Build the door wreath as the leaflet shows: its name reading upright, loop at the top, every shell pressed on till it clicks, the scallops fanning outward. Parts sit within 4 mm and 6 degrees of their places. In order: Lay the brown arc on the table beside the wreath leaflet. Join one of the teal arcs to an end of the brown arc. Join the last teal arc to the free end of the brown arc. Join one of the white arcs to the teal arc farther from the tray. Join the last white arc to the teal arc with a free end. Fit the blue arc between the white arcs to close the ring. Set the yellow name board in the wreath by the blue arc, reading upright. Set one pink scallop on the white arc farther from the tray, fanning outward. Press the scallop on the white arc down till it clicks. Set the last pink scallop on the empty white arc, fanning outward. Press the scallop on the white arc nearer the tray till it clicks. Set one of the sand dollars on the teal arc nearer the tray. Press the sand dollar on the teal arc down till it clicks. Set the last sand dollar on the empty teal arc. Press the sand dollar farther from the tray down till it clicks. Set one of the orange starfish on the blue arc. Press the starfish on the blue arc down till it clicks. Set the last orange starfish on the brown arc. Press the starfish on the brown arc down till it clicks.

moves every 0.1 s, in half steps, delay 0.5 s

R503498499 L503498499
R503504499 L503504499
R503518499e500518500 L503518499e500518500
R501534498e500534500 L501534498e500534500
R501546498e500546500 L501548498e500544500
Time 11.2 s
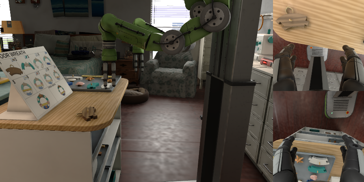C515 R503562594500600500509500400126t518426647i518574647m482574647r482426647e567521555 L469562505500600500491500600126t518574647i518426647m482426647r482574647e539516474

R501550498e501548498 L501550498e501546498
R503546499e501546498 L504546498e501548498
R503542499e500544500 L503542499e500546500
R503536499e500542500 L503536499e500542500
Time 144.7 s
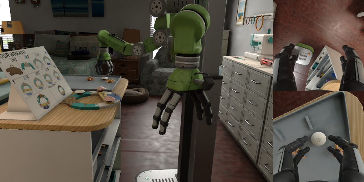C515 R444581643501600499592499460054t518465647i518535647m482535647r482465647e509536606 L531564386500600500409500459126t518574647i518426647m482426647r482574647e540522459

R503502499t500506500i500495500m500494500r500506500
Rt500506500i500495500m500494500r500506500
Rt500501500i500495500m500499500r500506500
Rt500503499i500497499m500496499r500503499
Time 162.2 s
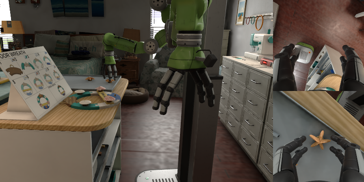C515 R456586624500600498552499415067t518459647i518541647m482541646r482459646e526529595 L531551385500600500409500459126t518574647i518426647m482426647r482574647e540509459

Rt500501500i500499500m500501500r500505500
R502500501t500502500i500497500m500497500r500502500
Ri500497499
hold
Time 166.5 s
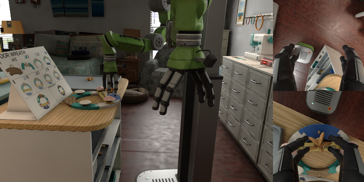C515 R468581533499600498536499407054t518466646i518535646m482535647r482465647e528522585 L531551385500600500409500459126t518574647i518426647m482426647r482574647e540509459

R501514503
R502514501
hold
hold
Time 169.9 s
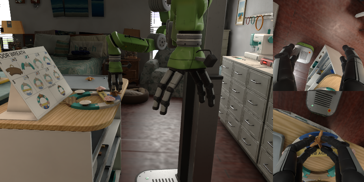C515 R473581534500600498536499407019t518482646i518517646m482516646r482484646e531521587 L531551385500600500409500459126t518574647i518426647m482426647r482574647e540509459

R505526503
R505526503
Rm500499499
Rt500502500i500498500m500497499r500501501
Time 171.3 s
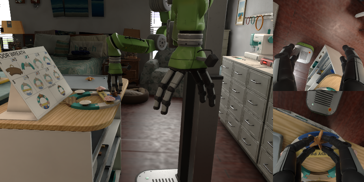C515 R472583534499600499536499407021t519481646i518518646m482517646r482482645e530522586 L532551385500600500409500459126t518574647i518426647m482426647r482574647e540509459

R447500613t500483500i500517500m500517500r500482500
R444500613502504501500t500486500i500515500m500515500r500485500
R444500613
R443500615502502501500t500496500
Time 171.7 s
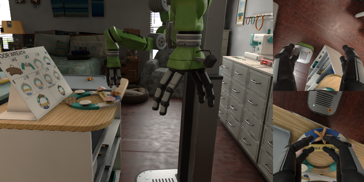C515 R468575541499600498536498407027t519479646i518521646m482521647r482479647e531522588 L531551385500600500409500459126t518574647i518426647m482426647r482574647e540509459

R445500616502504501500
R445500616
R445498616503504502500
R445498616
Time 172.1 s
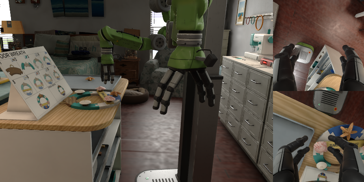C515 R457575565500600498533498406062t519460647i518538647m482538647r482461647e529522589 L531551385500600500409500459126t518574647i518426647m482426647r482574647e540509459

R446500614502504501500
R444500613502504501500
R444498613
R446498614503504502500
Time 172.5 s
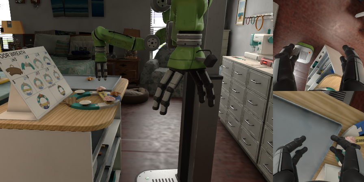C515 R444575589500600497531498405068t519458647i518541646m482541647r482459647e519523591 L531551385500600500409500459126t518574647i518426647m482426647r482574647e540509459

R450502607
R455508594502502504500
R466518568502502504500
R479524543
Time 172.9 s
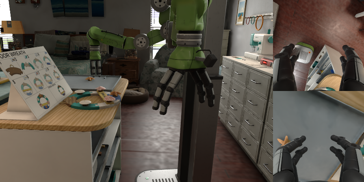C515 R432575613500600497528497404068t519458647i518541646m482542647r482459647e504521599 L531551385500600500409500459126t518574647i518426647m482426647r482574647e540509459

R490518520
hold
R500500500
hold
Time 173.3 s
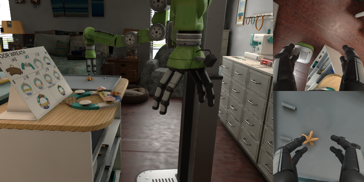C515 R421576634500600498527498404068t519458647i518541646m482542647r482458647e492518608 L531551386500600500409500459126t518574647i518426647m482426647r482574647e540509459

hold
hold
R502518501
R503536499
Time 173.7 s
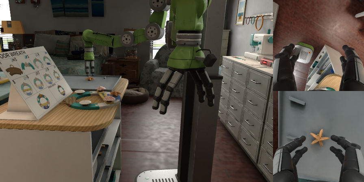C515 R419579638499600498526499403068t519458647i518541646m482542647r482458647e491518610 L531551386500600500409500459126t518574647i518426647m482426647r482574647e541509459

R503538499
R502532501t500503500i500497500m500497500r500503500
R502520501t500505500i500495500m500495500r500505500
R502508501t500505500
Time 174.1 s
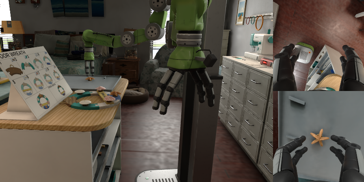C515 R419581638499600499526499403068t519458647i518541646m482542647r482458647e491519610 L531551386500600500409500459126t518574647i518426647m482426647r482574647e540509459

R502502501500500500500t500505500i500495500m500495500r500505500
Rt500505500i500495500m500495500r500505500
Rt500505500i500495500m500495500r500505500
R503500499t500502500i500495500m500495500r500505500
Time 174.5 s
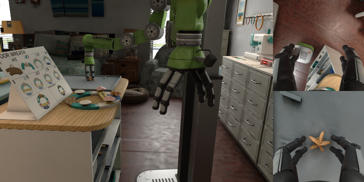C515 R419588638499600499526499403064t519460647i518540646m482540647r482460647e490521610 L531551386500600500409500459126t518574647i518426647m482426647r482574647e540509459

Ri500497499m500497499r500503499
Rt500502499
R502496501
R502472497i500498500m500498500
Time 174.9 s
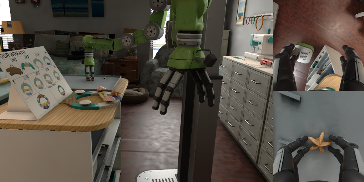C515 R419589638499600499526499403054t519465647i518535647m482535647r482465647e490521610 L531551386500600500409500459126t518574647i518426647m482426647r482574647e540509459

R501446487500502500500
R498436457500506500500
R496440425500510500500e504488470
R493460398498514499500e506494459
R492484381498514499500e506498455
R492498374498516499500e504502454
